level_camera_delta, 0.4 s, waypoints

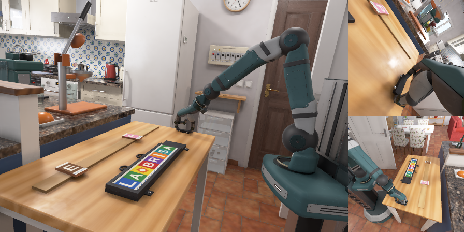R 79 294 1036, 7 98 21, -94 0 35, 36, tips 15 11 124, 15 82 125, 6 44 72. Camera 308, 2 22 98, 100 -10 0

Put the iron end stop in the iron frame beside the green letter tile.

R499473493500500500485t501509499i501488499m500500495
